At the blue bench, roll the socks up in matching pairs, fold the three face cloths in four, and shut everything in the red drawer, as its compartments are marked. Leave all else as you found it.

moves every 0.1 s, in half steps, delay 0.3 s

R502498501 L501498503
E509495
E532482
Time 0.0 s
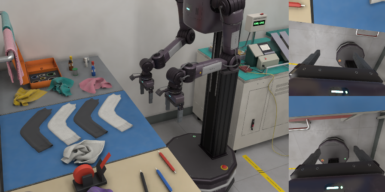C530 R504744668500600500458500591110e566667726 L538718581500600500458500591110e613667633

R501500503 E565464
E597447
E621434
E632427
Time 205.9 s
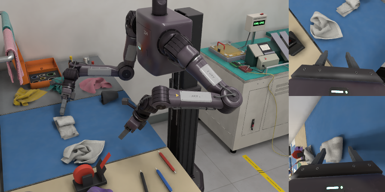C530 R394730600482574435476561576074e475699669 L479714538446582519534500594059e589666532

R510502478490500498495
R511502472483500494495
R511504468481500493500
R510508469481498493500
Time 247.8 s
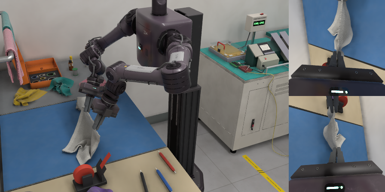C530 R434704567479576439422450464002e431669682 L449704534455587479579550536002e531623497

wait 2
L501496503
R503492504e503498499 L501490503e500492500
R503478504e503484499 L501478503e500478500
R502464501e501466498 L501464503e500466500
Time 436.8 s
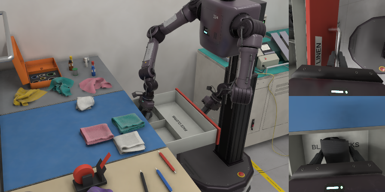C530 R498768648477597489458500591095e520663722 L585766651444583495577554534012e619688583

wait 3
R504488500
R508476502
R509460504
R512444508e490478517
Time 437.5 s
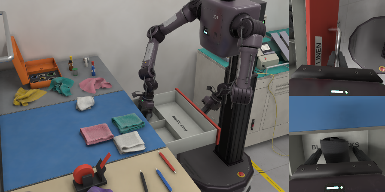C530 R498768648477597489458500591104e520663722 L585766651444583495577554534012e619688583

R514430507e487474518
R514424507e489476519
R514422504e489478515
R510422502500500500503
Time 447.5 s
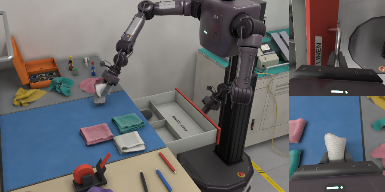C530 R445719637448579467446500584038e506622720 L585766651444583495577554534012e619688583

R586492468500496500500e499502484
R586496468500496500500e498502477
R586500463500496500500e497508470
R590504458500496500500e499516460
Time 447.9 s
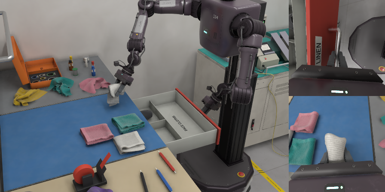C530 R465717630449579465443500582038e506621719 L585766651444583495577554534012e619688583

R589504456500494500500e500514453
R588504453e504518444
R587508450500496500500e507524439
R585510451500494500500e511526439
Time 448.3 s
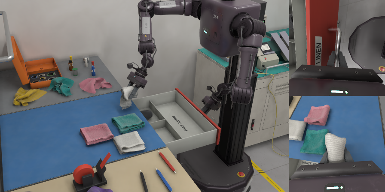C530 R484717622450579463440500580038e505623711 L585766651444583495577554534012e619688583

R577510454e513526440
R568512459500496500500
R561514465500496500500
R552524469
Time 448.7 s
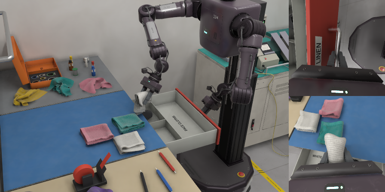C530 R502719611452578461438500578038e507628698 L585766651444583495577554534012e619688583

R547538471e522552468
R542550471
R536552475
R528544482500498500500
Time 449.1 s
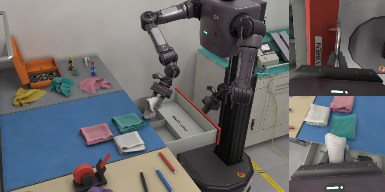C530 R514724603453579460436500577038e511637689 L585766651444583495577554534012e619688583

R520530490
R511514496
hold
hold
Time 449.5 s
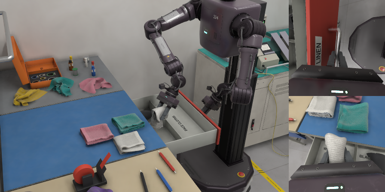C530 R521735597453579460436500577038e516644683 L585766651444583495577554534012e619688583

hold
hold
hold
hold
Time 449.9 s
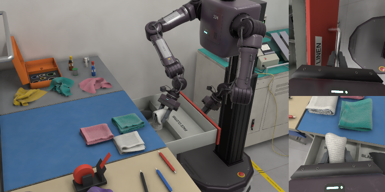C530 R521736597453579460436500576038e516644683 L585766651444583495577554534012e619688583

hold
hold
hold
hold
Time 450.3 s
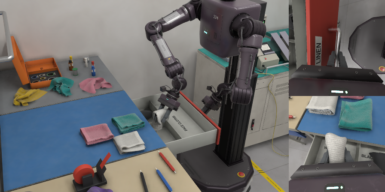C530 R521736597453579460436500576038e516644683 L585766651444583495577554534012e619688583

hold
hold
hold
hold
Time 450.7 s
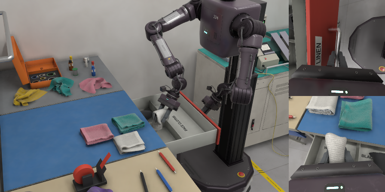C530 R521736597453579460436500576038e516644683 L585766651444583495577554534012e619688583

hold
hold
hold
hold
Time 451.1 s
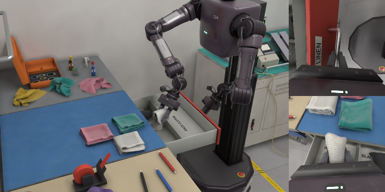C530 R521736597453579460436500576038e516644683 L585766651444583495577554534012e619688583

hold
hold
hold
hold
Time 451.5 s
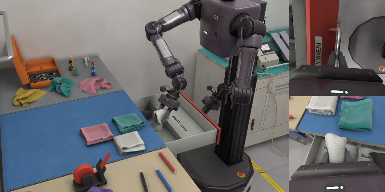C530 R521736597453579460436500576038e516644683 L585766651444583495577554534012e619688583

hold
hold
hold
hold
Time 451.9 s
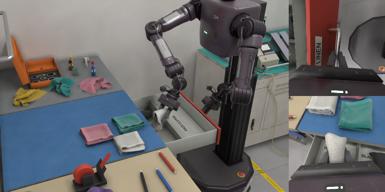C530 R521736597453579460436500576038e516644683 L585766651444583495577554534012e619688583

hold
hold
R508510488
R515522472
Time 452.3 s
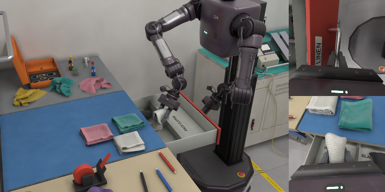C530 R521736597453579460436500576038e516644683 L585766651444583495577554534012e619688583

R521528464e530518459
R522532462e536518457
R520534467e534520465
R513534477
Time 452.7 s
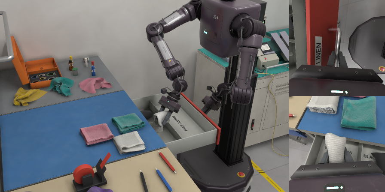C530 R523740593453579460436500576038e520647678 L585766651444583495577554534012e619688583

R503536493
R497536505e513528506
R493534510e508526511
R491534515
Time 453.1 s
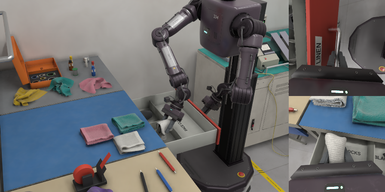C530 R526748586453579460436500577038e526651672 L585766651444583495577554534012e619688583

R488532521
R485532526
R484532534
R482530538
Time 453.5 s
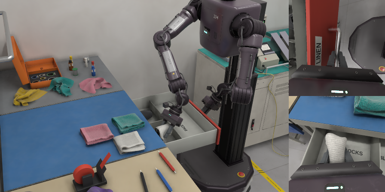C530 R524756589453579460436500577038e527656674 L585766651444583495577554534012e619688583

R483528541
R484526539e493512525
R489518528e494512522
R491510518
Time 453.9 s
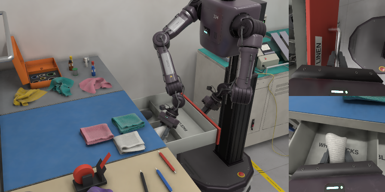C530 R520764596453579460436500577038e526657679 L585766651444583495577554534012e619688583

R496504509
R500500504
hold
hold
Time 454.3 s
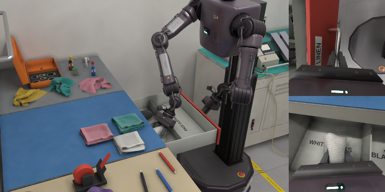C530 R517768601453579460436501576038e525659682 L585766651444583495577554534012e619688583

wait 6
R502498501502500501522
hold
hold
hold
hold
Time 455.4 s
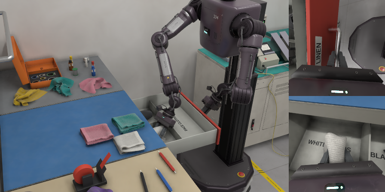C530 R517767601453579460436500576038e525659682 L585766651444583495577554534012e619688583

hold
R502500501500500500522
hold
hold
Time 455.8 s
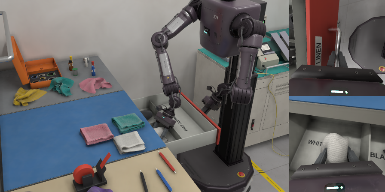C530 R517767601453579460436500576060e525659682 L585766651444583495577554534012e619688583

hold
R502498501500500500522
hold
hold
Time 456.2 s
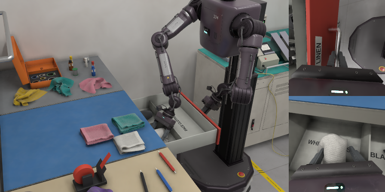C530 R517768601453579460436500577082e525659682 L585766651444583495577554534012e619688583

hold
hold
hold
hold
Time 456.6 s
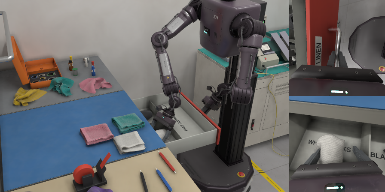C530 R517768601453579460436500577104e525659682 L585766651444583495577554534012e619688583

R506484505
R515466509
R524444514
R531424519e470470526
R528412520e468466529
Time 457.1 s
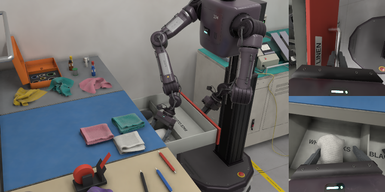C530 R519764602453579460436500576104e523657684 L585766651444583495577554534012e619688583

R520412518500500500495e475476535
R506414520504504497500e480488542
R493416523508506493490e486498544
R481416531510508489500e489498543
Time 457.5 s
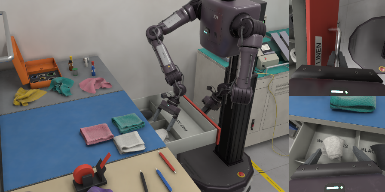C530 R524746606454579460435501576104e516651691 L585766651444583495577554534012e619688583

R474418536510508489496e489494537
R476434533510508489500e492492521
R484454525510508489500e495492506
R492474516506506492500
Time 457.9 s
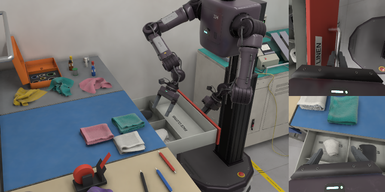C530 R521728613458584467439500579090e513650701 L585766651444583495577554534012e619688583

R499490506504504497500
hold
hold
hold
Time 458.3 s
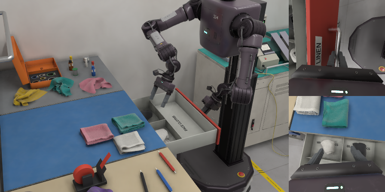C530 R518721616461588472442500582090e512648702 L585766651444583495577554534012e619688583

hold
hold
R504500502
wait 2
L501500498498502499500e513500495
L486500491496500503500e521498492
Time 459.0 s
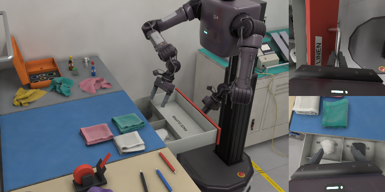C530 R518722616461588473443500582090e512649702 L585766651444583495577554534012e619688583

L466500482496500505500e519496489
L445500472494500508500e511496485
L427500463493498510500
L420500463493498510500
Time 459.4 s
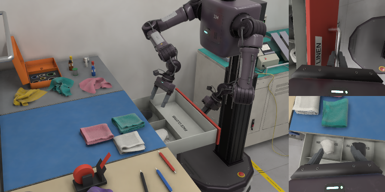C530 R519721616461588473443500582090e512648702 L585766651444583495577554534012e623688582

L420500463493498510500
L424500464493498510500
L428500466493498510500
L431500468493498510500
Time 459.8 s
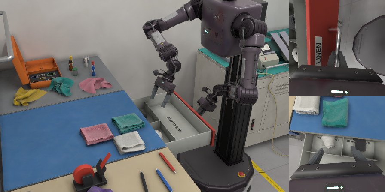C530 R518722616461588473443500582090e512649702 L573766646441581492575557533012e622687579

L437500470493498510500
L442500473493498510500e478494496
L454498476493500510500
L465498481493500510500
